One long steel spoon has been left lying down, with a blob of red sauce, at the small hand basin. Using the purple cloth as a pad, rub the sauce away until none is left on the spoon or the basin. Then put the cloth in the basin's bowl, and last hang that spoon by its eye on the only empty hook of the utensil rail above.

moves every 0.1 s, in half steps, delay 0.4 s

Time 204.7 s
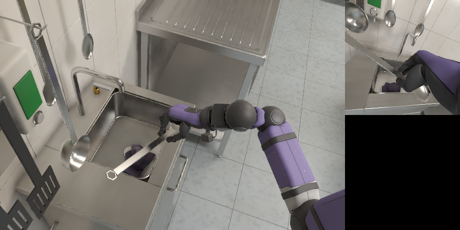C552 R509687381456589488431475567013t515533622i524561623m506562623r492528565l483531557e591671312

R500440511487520529500
R498442510488520528500
R497442511488522528500
R494446508487522529500
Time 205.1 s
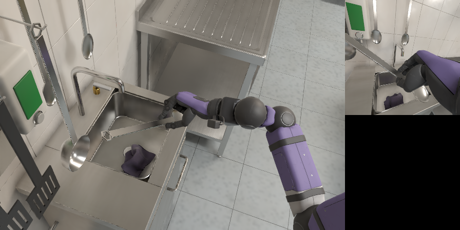C552 R509673383437577489448469580013t515533622i524561623m506562623r492528565l483531557e593671309

R493448510487522529500
R493450510488522528500
R490452510488522528500
R486456508488522528500
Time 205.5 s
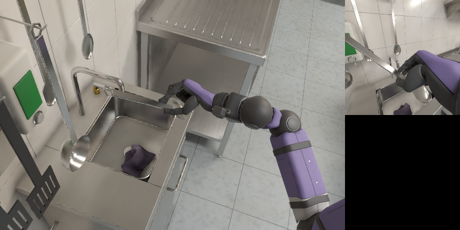C552 R508660386421561494468468589013t515533622i524561623m506562623r492528565l483531557e594671306

R483458508488522528500
R481458510488524528500
R481460510488524528500
R480464508487522529500
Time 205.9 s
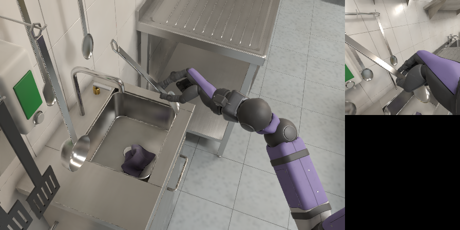C552 R505648388410543502489473596013t515533622i524561623m506562623r492528565l483531557e595672301

R477464508487522529500
R467462512488524528500
R453464517490522527500
R429472527490518524500
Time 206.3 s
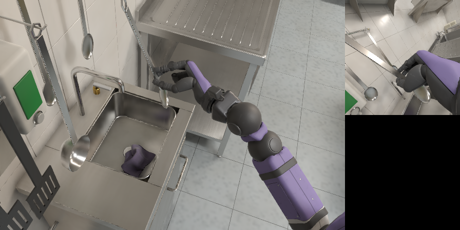C552 R501639390404524514510482598013t515533622i524561623m506562623r492528565l483531557e596672299

R409480535493514518500
R397490538496510510500
R399498539
R400504538499502501500
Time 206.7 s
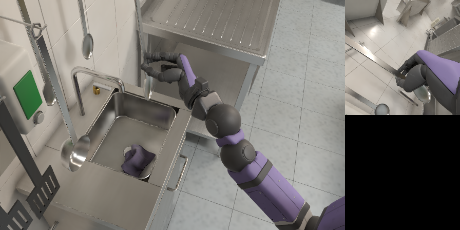C552 R493631394404506528527495596013t515533622i524561623m506562623r492528565l483531557e590671303

R407506536
R426504530
R449502522
R474502511
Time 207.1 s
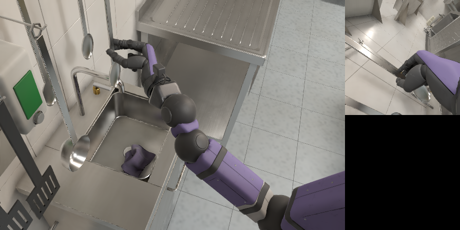C552 R472629402406500533533500594013t515533622i524561623m506562623r492528565l483531557e571667313

hold
hold
hold
R481506507499500501500
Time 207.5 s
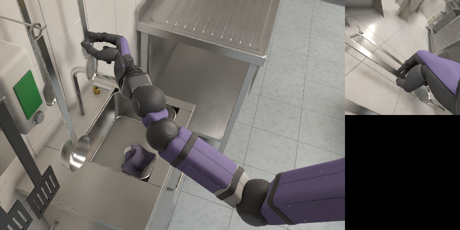C552 R457630408406500533533500594013t515533622i524561623m506562623r492528565l483531557e558661319

R464514512496500501500
R457512513
R464512512499500501500
R471512511499500501500
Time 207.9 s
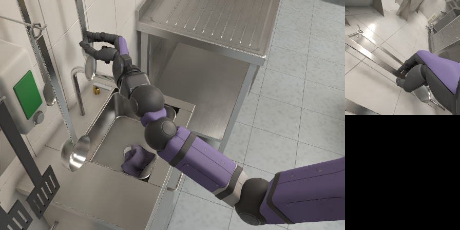C552 R457630408406500533533500594013t515533622i524561623m506562623r492528565l483531557e557661319

R477508508
R480508505
R480510505i499494499m500494498
R480510508
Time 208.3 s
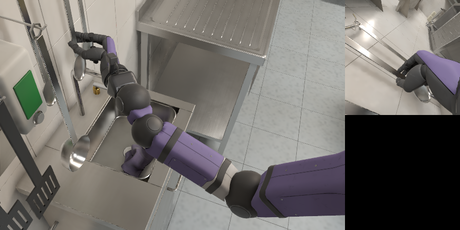C552 R448633411406499533533503594013t515533622i524561623m506562623r492528565l483531557e551657321

R479506509
R483510505
R490514501
R497510500
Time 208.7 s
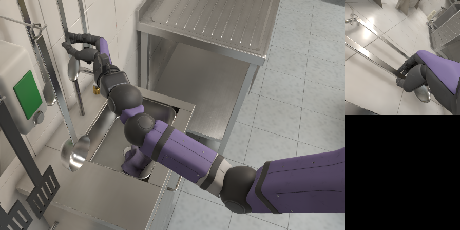C552 R444635412406499533533503594013t515533622i524561623m506562623r492528565l483531557e548654323

hold
hold
Rt500510497i499496499m500495498l501500500
Rt500503499i500499500m500498500r500500499l501500500
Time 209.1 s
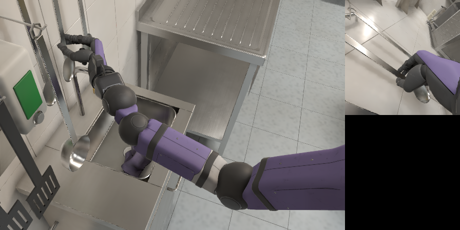C552 R441637413406499533533503594013t515533622i524561623m506562623r492528565l483531557e545652324

Rt500499500i500501500m500501500r500500501l500500501
Rt500498500i500502500m500502500r500500501l500500501
Rt500497500i500503501m500504500r499500500
Rt500496500i500504500m500504500r500500499
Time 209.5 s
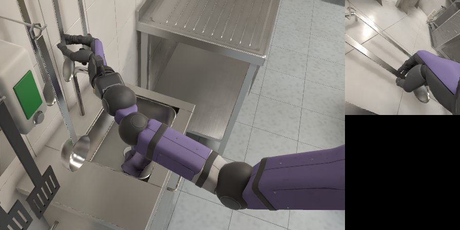C552 R441637413406499533533503594014t515532622i523561623m506562623r492528565l483531557e545652324

Rt500495500i500507500m500506500r500501504l499501504
Ri500506500r500501506l500500505
Rl500501510
Rr499502508l500501507
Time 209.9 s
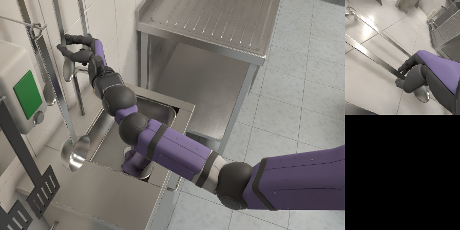C552 R441638413406499533533503594020t515530622i524564623m506565623r492528566l483531557e545652324

hold
Rl500501502
R503500500t500496500i500503500m500503500r500501502l500501504
R521500493t500492500i500507500m500508500
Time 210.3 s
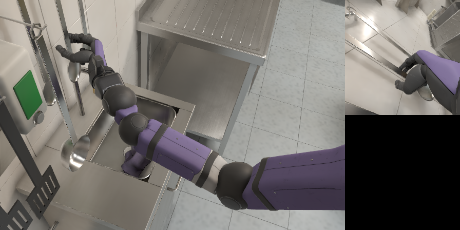C552 R441638413406499533533503594029t515526622i524570623m506570623r492529572l483531564e545652324

R544500485l500500502
R568502476l500500501
R581500472l500500501
R588500471
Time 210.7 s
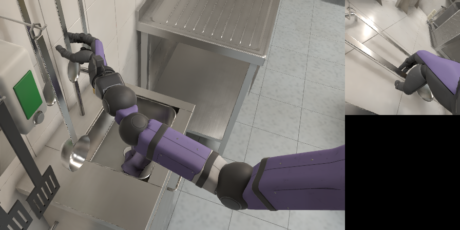C552 R442637413406499533533503594033t515524622i524572623m506572623r491531578l482532569e545652324

R583500473
R564500480
R543500484
R520498492
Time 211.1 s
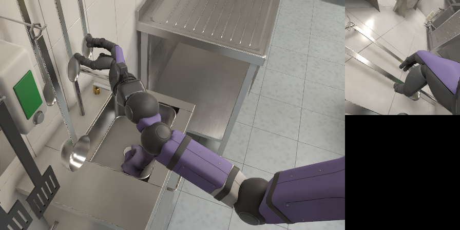C552 R457638408406500533533503594045t515518622i524577623m506578623r491531578l482532570e556660319

hold
hold
R500500500
hold
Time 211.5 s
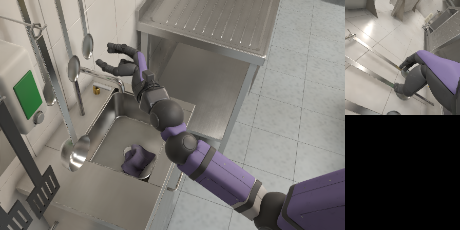C552 R469638403406500533533503594045t515518622i524577623m506578623r491531578l482532570e568666314

hold
hold
hold
hold
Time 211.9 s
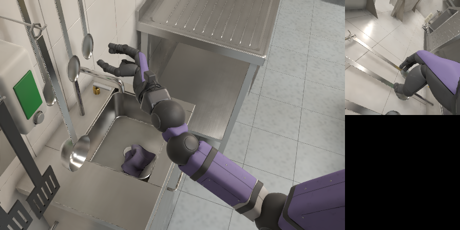C552 R469638403406499533533503594045t515518622i524577623m506578623r491531578l482532570e569666313

hold
hold
hold
hold
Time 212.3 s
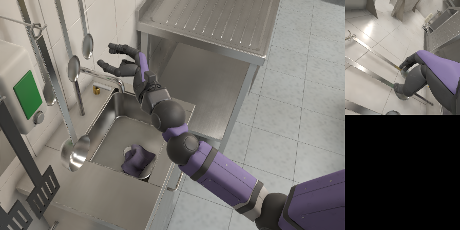C552 R469638403406499533533503594045t515518622i524577623m506578623r491531578l482532570e569666313

hold
hold
hold
hold
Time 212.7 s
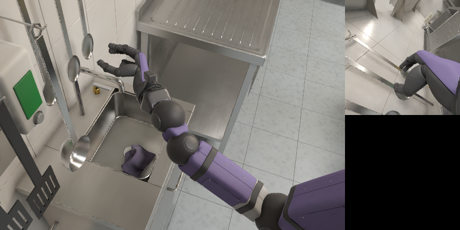C552 R469638403406499533533503594045t515518622i524577623m506578623r491531578l482532570e569666313

hold
hold
hold
hold
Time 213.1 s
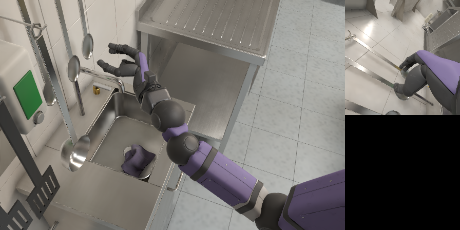C552 R469638403406499533533503594045t515518622i524577623m506578623r491531578l482532570e569666313

done
